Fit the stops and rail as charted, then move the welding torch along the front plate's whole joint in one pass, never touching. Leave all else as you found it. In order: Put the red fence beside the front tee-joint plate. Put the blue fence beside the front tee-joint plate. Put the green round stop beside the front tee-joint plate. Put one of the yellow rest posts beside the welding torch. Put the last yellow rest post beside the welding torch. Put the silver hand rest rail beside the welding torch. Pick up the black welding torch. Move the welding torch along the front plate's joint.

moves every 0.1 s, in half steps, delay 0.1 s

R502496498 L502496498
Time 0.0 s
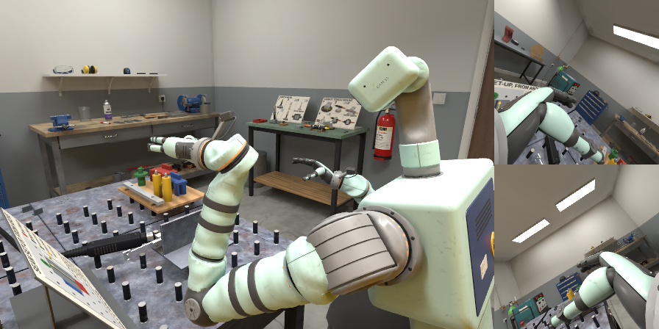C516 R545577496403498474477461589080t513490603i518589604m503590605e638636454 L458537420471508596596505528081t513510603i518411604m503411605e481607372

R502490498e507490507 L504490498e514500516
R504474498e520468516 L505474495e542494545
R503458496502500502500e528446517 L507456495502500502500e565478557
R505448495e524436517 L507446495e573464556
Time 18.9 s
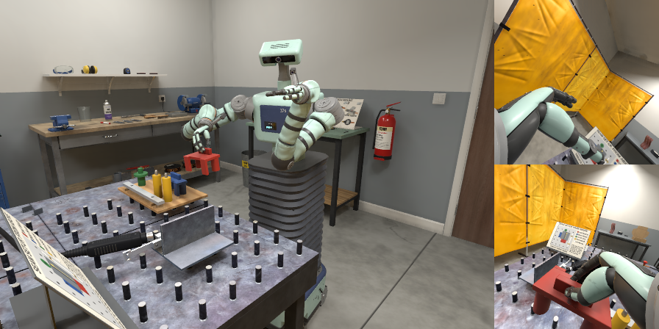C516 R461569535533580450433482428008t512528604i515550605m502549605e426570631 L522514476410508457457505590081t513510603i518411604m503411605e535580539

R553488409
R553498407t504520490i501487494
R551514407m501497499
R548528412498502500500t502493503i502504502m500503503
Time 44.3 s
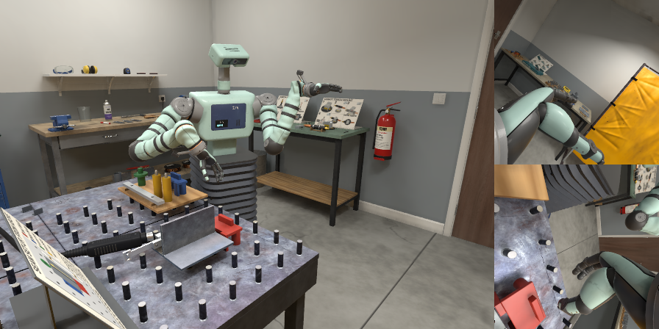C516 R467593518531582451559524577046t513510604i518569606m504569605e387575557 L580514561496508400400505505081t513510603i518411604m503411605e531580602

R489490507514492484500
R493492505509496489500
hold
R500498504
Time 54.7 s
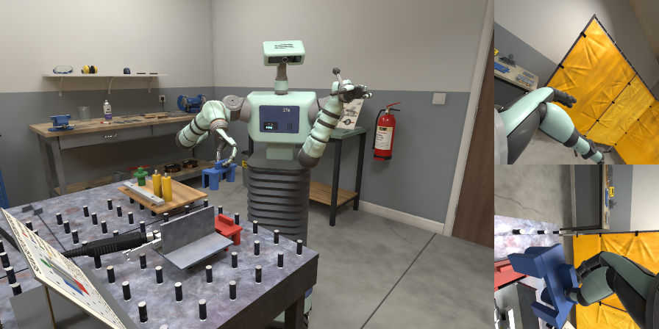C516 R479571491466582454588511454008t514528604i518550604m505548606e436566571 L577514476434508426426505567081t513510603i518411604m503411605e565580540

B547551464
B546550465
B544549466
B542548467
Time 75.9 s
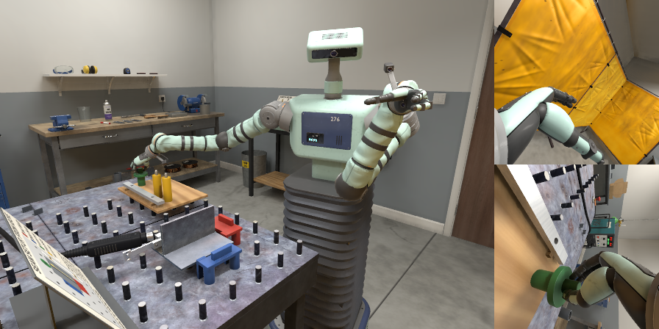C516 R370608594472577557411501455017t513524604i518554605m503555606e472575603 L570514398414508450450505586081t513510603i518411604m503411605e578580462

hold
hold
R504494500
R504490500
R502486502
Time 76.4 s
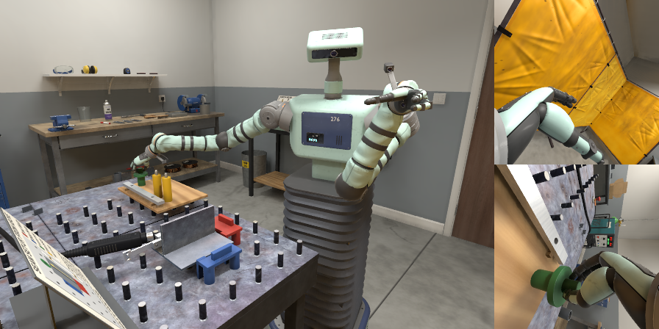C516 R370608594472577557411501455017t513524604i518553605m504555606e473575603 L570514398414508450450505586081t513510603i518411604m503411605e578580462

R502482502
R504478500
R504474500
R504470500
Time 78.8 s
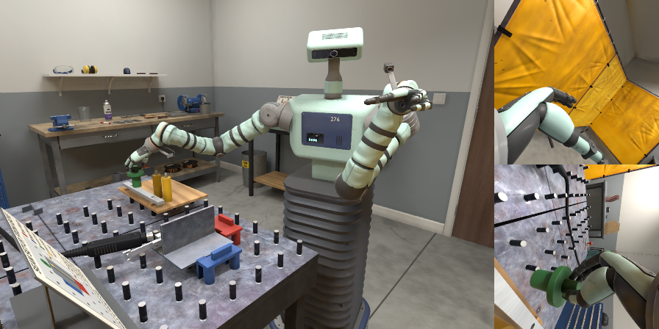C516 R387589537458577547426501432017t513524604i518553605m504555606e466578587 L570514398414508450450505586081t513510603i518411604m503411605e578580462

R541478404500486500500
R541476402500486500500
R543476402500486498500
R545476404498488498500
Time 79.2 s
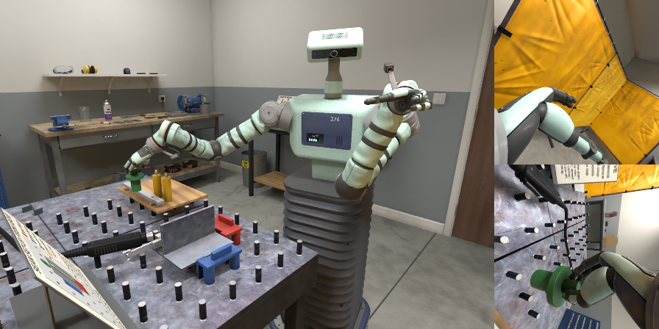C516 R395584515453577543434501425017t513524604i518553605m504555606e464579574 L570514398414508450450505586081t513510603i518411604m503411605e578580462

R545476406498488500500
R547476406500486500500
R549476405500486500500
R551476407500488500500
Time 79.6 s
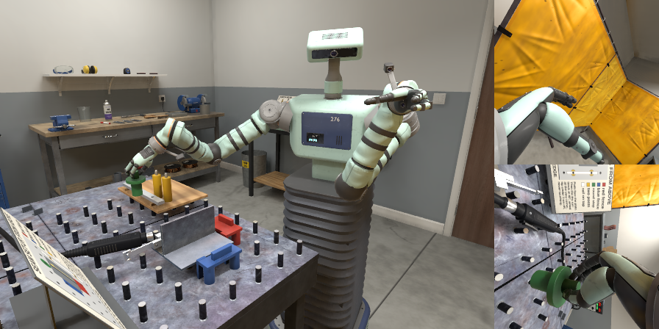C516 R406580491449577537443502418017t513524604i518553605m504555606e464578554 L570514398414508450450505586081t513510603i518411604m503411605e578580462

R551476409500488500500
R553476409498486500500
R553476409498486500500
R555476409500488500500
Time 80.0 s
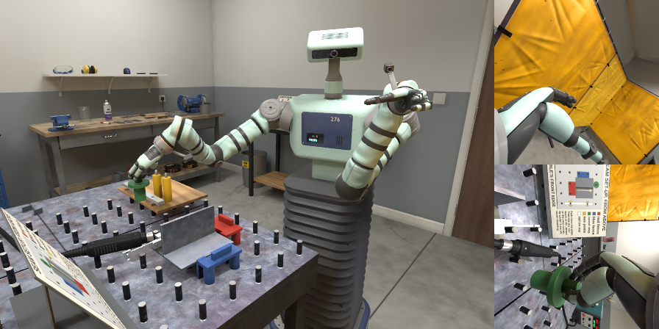C516 R417576470446578532451502413017t513524604i518553605m504555606e466576538 L570514398414508450450505586081t513510603i518411604m503411605e578580462

R555478409500488500500
R555486409498488500500i499492498m500493497
R556496411498486500500
R554516415500486500500
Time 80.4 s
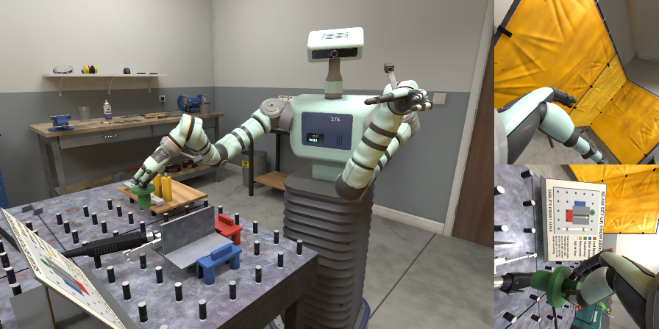C516 R428574449443578528459502409017t513524604i518553605m504555605e472571523 L570514398414508450450505586081t513510603i518411604m503411605e578580462

R549538422500486500500
R539562437498486500500
R529580454498486500500
R519592474498488500500
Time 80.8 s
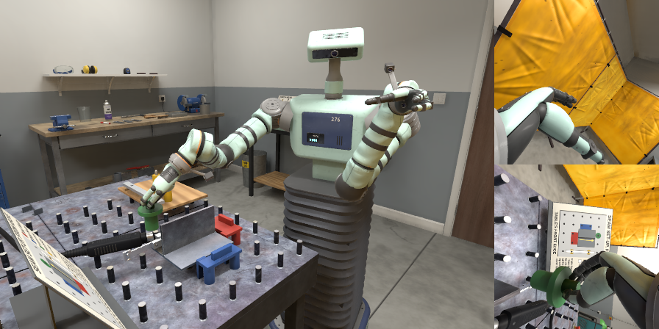C516 R436585435441577523467503406017t514524604i518553605m504554605e476571517 L570514397414508450450505586081t513510603i518411604m503411605e578580462

R511592489498490500500
R506578499500492498500
R502554504e499510510
R502528504498498500500
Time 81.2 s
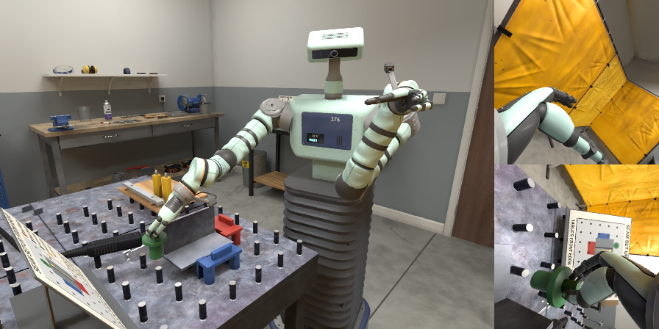C516 R438603432440578519473503404017t514524604i518553605m504554605e479576518 L570514398414508450450505586081t513510603i518411604m503411605e578580462

hold
hold
hold
hold
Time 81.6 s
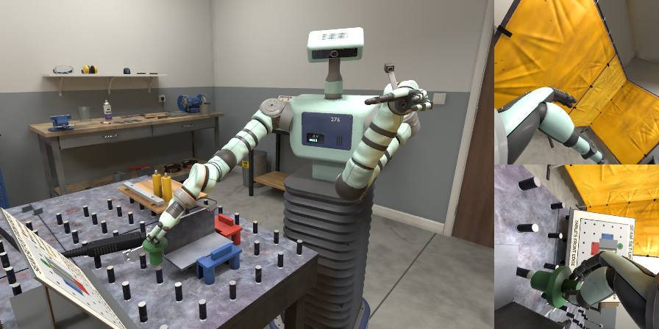C516 R438606432440578518473502404017t514524604i518553605m504554605e478577520 L570514398414508450450505586081t513510603i518411604m503411605e578580462

hold
R502508502500500496500
R504518502497500492500t499513496
R504518502
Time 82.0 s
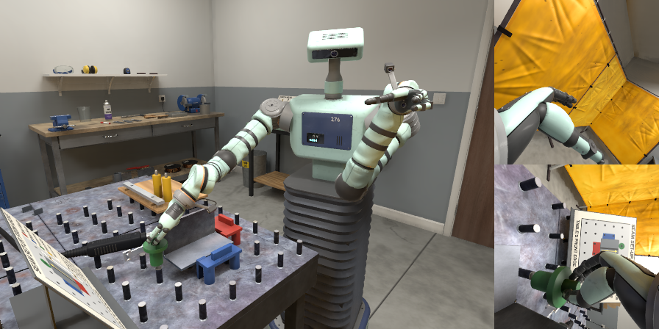C516 R438608432442580517473502404017t514524604i518553605m504554605e479577520 L570514398414508450450505586081t513510603i518411604m503411605e578580462

R504514502
R504512502
R502508502
R502504504
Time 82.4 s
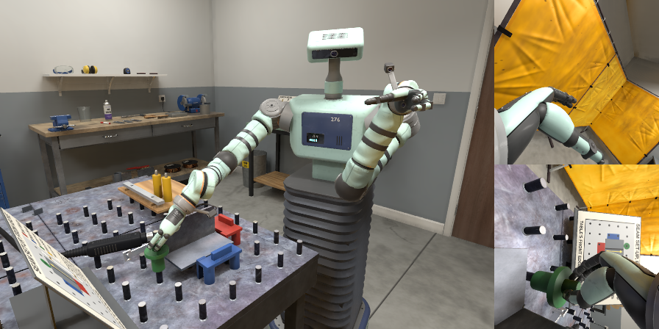C516 R438612432442580517473502404017t513524604i518553605m504554605e479578520 L570514398414508450450505586081t513510603i518411604m503411605e578580462

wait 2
R502494502
R502496502
R502512500502500500500
R504528500
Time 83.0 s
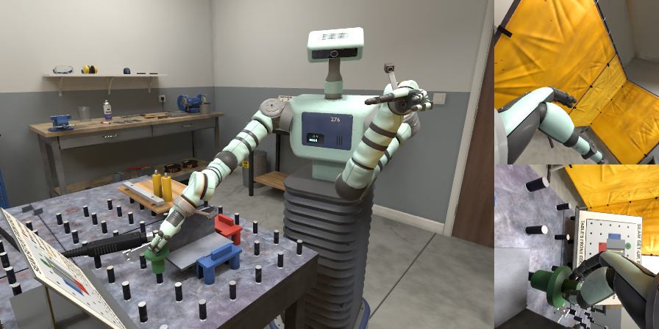C516 R438613432442580517473502404017t513524604i518553605m504554605e479578520 L570514398414508450450505586081t513510603i518411604m503411605e578580462

R504532502502500502500
R502530502502500502500
R502522502
R502514502
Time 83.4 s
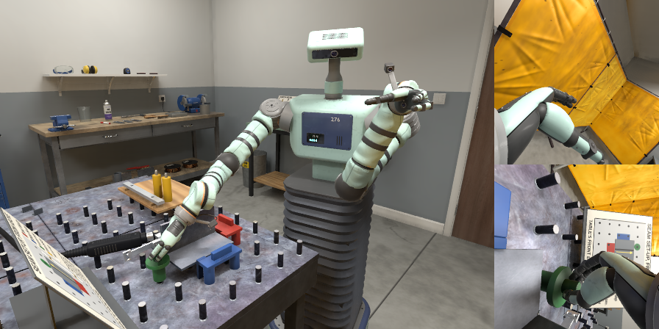C516 R438621432442579519473503404017t513524604i518553605m504554605e481579519 L570514397414508450450505586081t513510603i518411604m503411605e578580462

R504506502
hold
hold
hold
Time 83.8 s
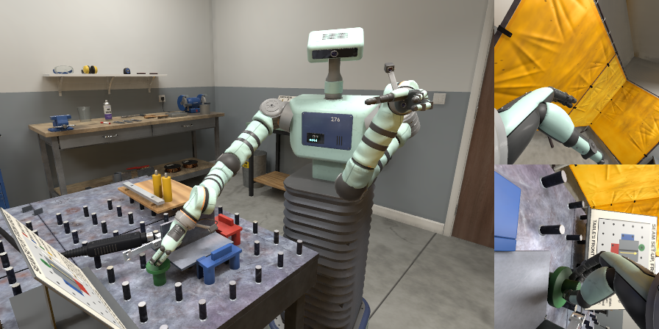C516 R439623432442579519473503404017t513524604i518553605m504554605e482579518 L570514398414508450450505586081t513510603i518411604m503411605e578580462

R500496502t500510497i499494498m500495498
Rt500503499i500498499m500498499
Rt500499500i500501500m500501500
Rt500499500i500502500m500502500
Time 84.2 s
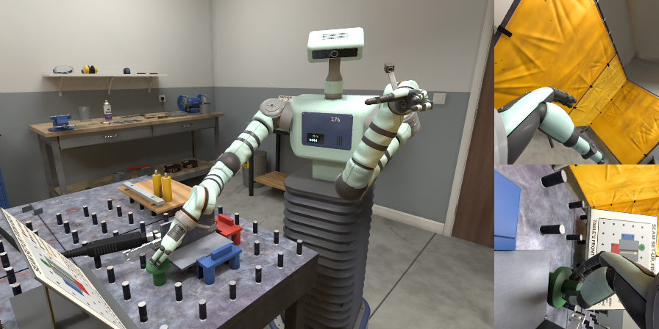C516 R438623432442579519473503404020t513522604i518554605m504555605e482579518 L570514398414508450450505586081t513510603i518411604m503411605e578580462

Rt500499500i500502500m500503500
Rt500498500i500503500m500503500
Rt500495500i500507500m500506500
Rt500488500i500512500m500510500
Rt500485500i500515500m500514500
Rt500489500
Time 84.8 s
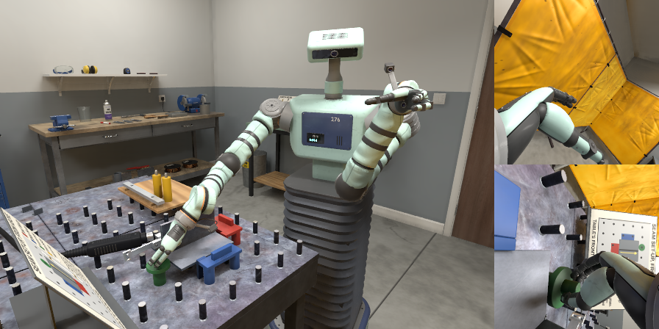C516 R438623432442579519473503404036t513514605i518563605m503564605e482579518 L570514398414508450450505586081t513510603i518411604m503411605e578580462

Rt500495500m500506500
hold
hold
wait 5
R502492502
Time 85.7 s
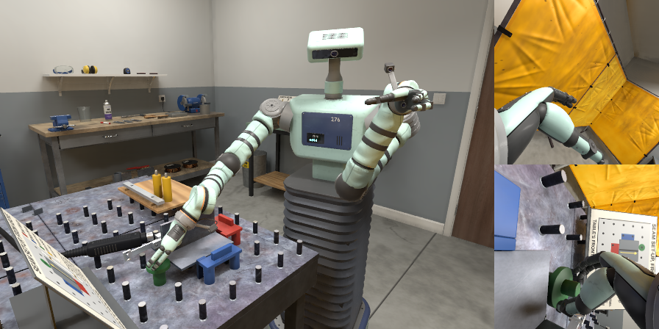C516 R438623432442579519473503404052t513507605i518572605m503572605e482579518 L570514398414508450450505586081t513510603i518411604m503411605e578580462

R502472502
R502448504
R502426504
R502412502
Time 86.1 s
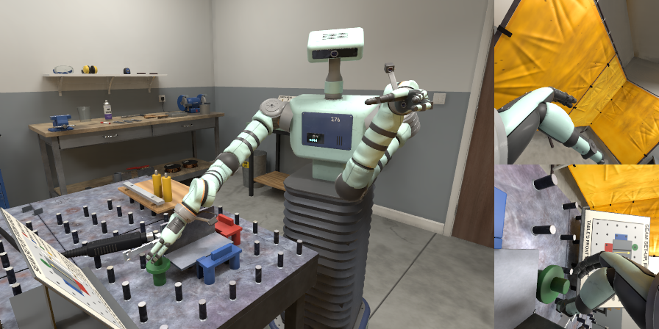C516 R439613432442579518474503404052t513507605i518572605m503572605e480578519 L570514398414508450450505586081t513510603i518411604m503411605e578580462

R501404508
R500400518e480476500
R501404540500504500500
R501416562500506500500
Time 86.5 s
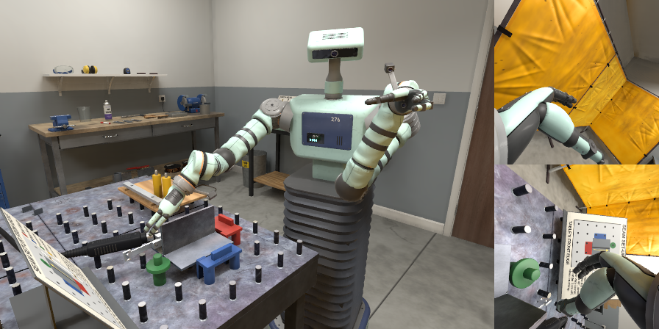C516 R438592436442580519473503404052t513507605i518572605m503572605e476575521 L570514397414508450450505586081t513510603i518411604m503411605e578580462

R500442583500508500500
R500466597500510500500
R499486605500512500500
R499498607502512500500
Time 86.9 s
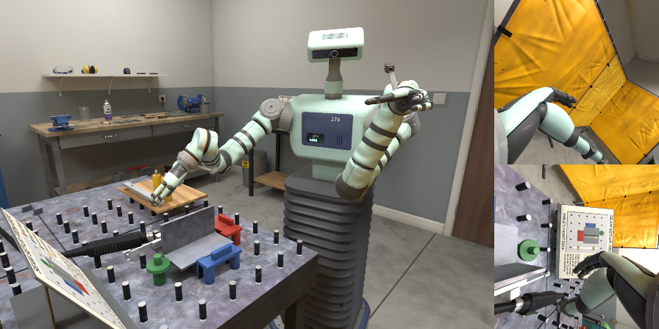C516 R438584456444580521467501406052t513507605i518572605m503572605e473582533 L570514398414508450450505586081t513510603i518411604m503411605e578580462

R499504607502512500500
R499506607500512498500e502534570
R495506607500512498500
R491506608502512500500
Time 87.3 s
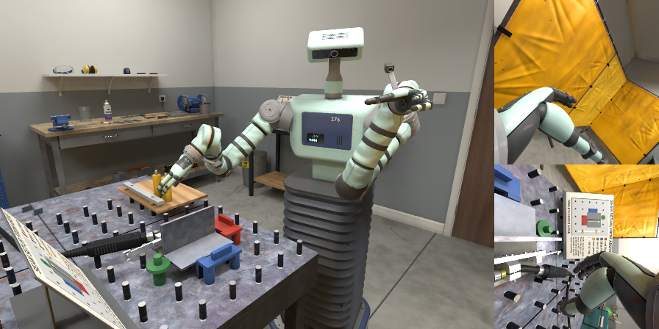C516 R437585479446580524460501408052t513507605i518572605m503572605e474590550 L570514398414508450450505586081t513510603i518411604m503411605e578580462

R487506606502514500500
R482506605500514500500
R478506603500512498500
R472506604500514498500
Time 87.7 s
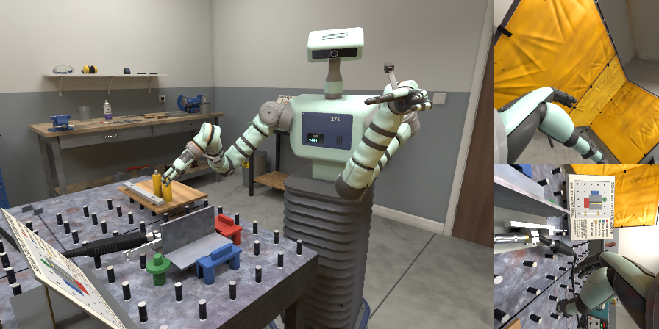C516 R434587500448581528453500412052t513507605i518572605m503572605e476594563 L570514398414508450450505586081t513510603i518411604m503411605e578580462

R468506601500514500500
R466506599500512500500
R464504599500512500500
R462504599500514500500
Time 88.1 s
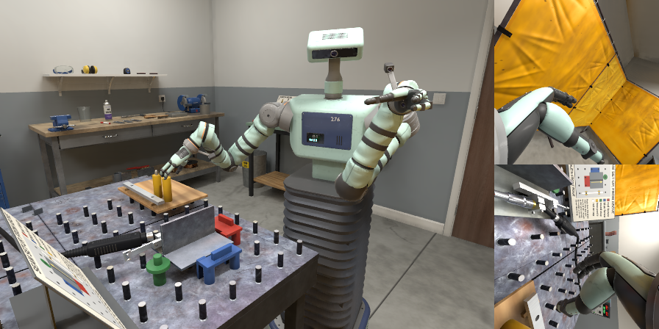C516 R425589524452581532445500417052t513507605i518572605m503572605e479594586 L570513398414508450450505586081t513510603i518411604m503411605e578580462

R461506595500514500500
R464506587500512500500
R477516561500508500500
R488524534500506500500
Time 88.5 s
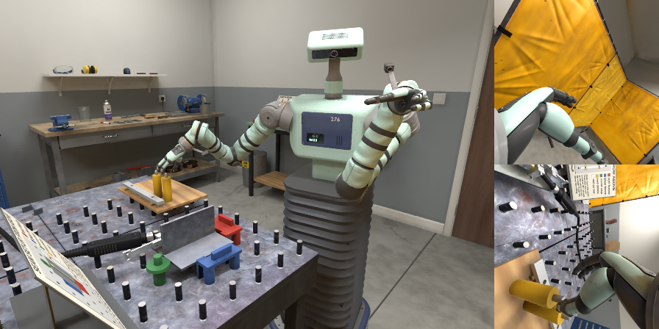C516 R418591541455582535438500421052t513507605i518572605m503572605e483592597 L570513398414508450450505586081t513510603i518411604m503411605e578580462

R496516515
hold
hold
R504496500
hold
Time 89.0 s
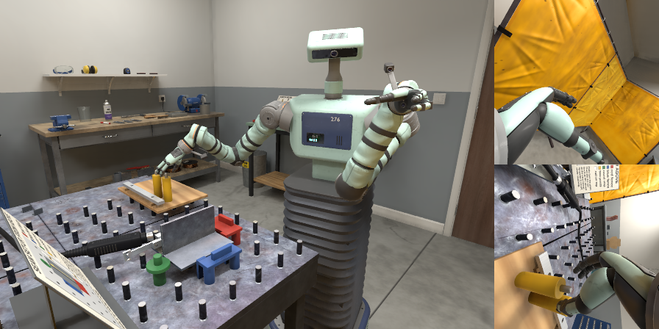C516 R417594544455582536437500422052t513507605i518572605m503572605e486592600 L570514398414508450450505586081t513510603i518411604m503411605e578580462

hold
R500510504
R497524506
R495532507
R497536506
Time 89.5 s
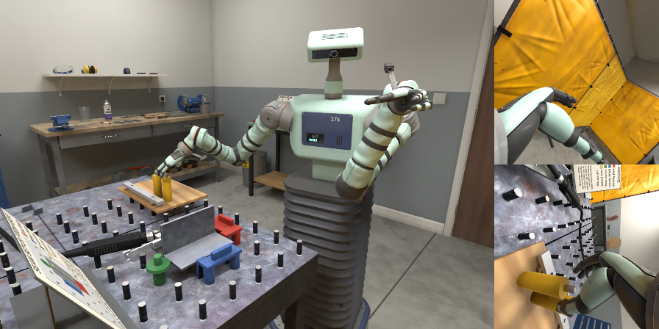C516 R416598545456582536437500422052t513507605i518572605m503572605e488594601 L570514398414508450450505586081t513510603i518411604m503411605e578580462

R500532504
R502522502
R502510502
hold
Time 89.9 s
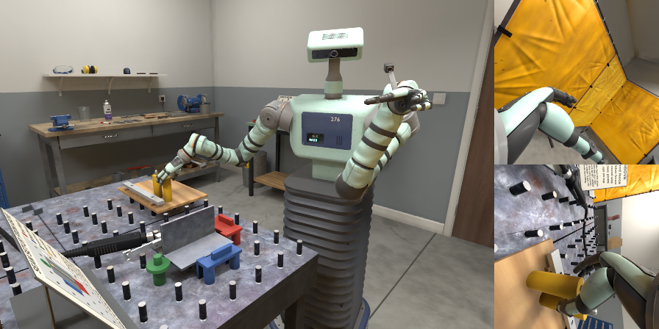C516 R416605546455582536437500422052t513507605i518572605m503572605e491595602 L570513398414508450450505586081t513510603i518411604m503411605e578580462

hold
hold
Rt500506500i500494500m500495500
hold
Rm500495500
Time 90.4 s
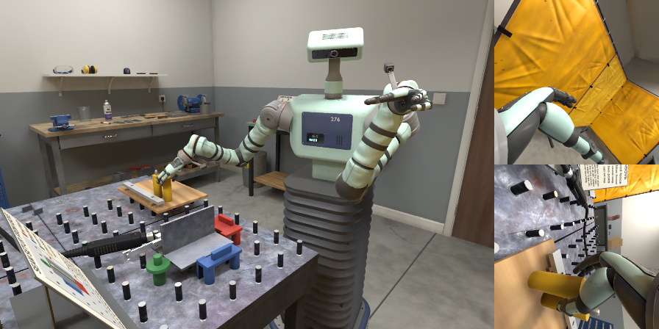C516 R416605546455582536437500422045t513510605i518568605m503569605e491595602 L570514398414508450450505586081t513510603i518411604m503411605e578580462

Rt500505500i500495500m500495500
Ri500495500m500495500
Rt500504500i500495500m500495500
Rt500504500i500496500m500495500
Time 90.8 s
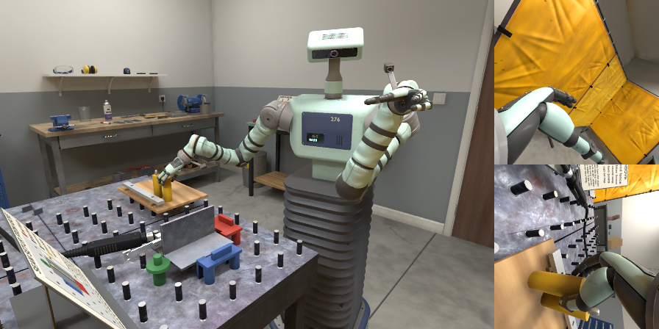C516 R416605546455582536437500422036t513514605i518563605m504564605e491595602 L570514398414508450450505586081t513510603i518411604m503411605e578580462

Rt500504500i500496500m500495500
Rt500501500i500501500m500499500
Rt500505499i500498500m500499499
Rt500510498i499495499m500497499
Rt501514497i499491498m500495498
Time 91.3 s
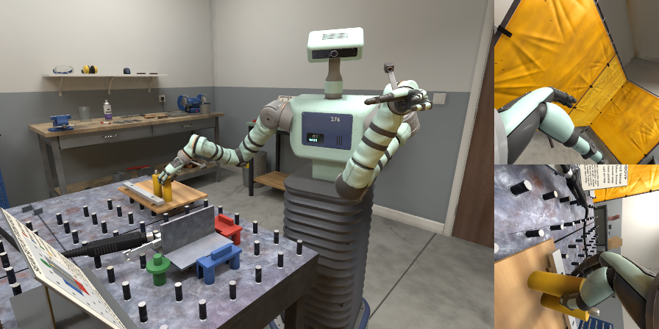C516 R415605546455582536437500422032t513517605i518561605m503562605e491595602 L570514398414508450450505586081t513510603i518411604m503411605e578580462

hold
Rt501513497i500490498m500493498
Ri500491498
Rt500513497
hold
R504492502
R504488500
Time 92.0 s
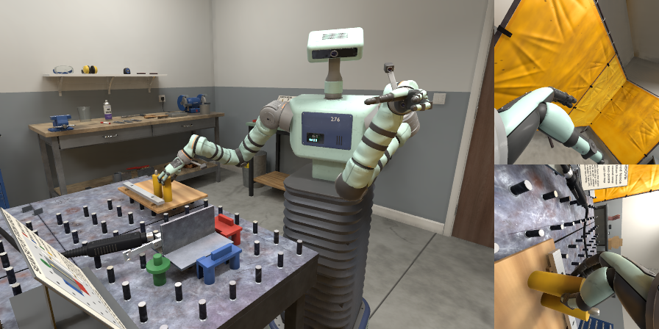C516 R415605546456582536437500422030t513518604i518560605m503561605e491595602 L570514398414508450450505586081t513510603i518411604m503411605e578580462

R502482500
R502470500
R504454500
R506442483500498500500
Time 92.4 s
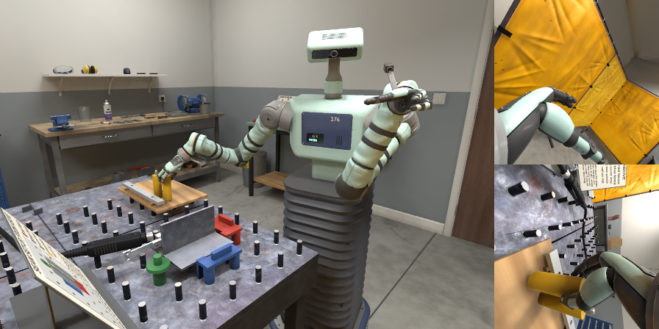C516 R415602546456582536437500422030t513518604i518560605m503560605e490594601 L570514398414508450450505586081t513510603i518411604m503411605e578580462

R507438455500496500500
R508452431502494500500
R509476410500492502500
R510494402500490502500
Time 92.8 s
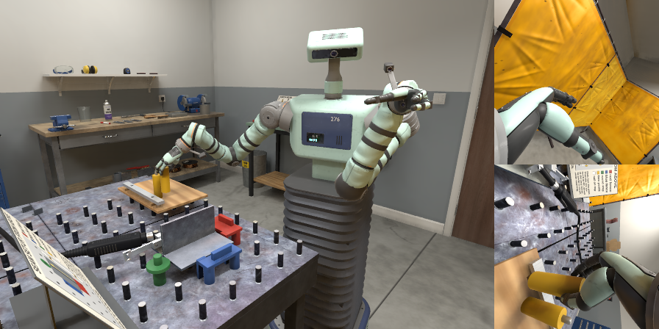C516 R416591534454582535440500420030t513518604i518560605m503560605e479591590 L570514398414508450450505586081t513510603i518411604m503411605e578580462

R512500400500490500500
R512500400498490500500
R512500400498490500500
R512500400498490500500
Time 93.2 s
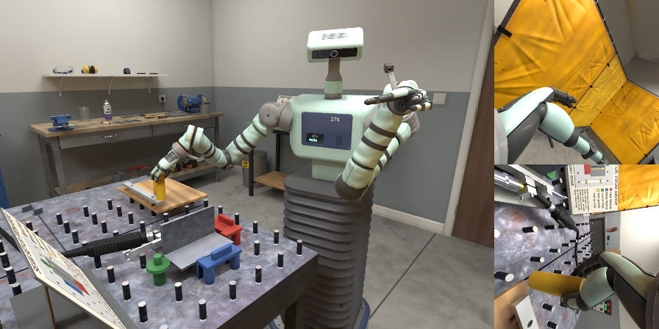C516 R418592515452582532445500417030t513518604i518560605m503560605e475591579 L570514398414508450450505586081t513510603i518411604m503411605e578580462

R512500400498490500500
R513510406498490500500
R512528418500490500500
R509542442498492500500
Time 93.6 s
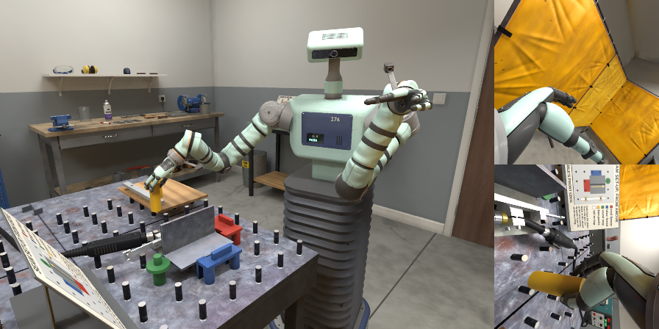C516 R420595491450582529451501413030t513518604i518560605m503560605e472590560 L570514397414508450450505586081t513510603i518411604m503411605e578580462

R507544473498494500500
R503532494
hold
R504500502
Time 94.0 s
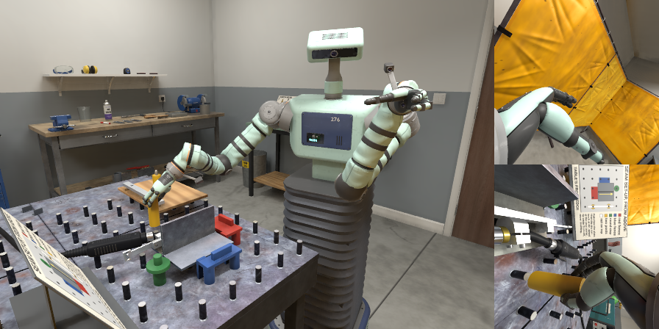C516 R420603485449582527454501411030t513518604i518560605m503560605e473591559 L570514398414508450450505586081t513510603i518411604m503411605e578580462

hold
hold
hold
R502508500500500498500
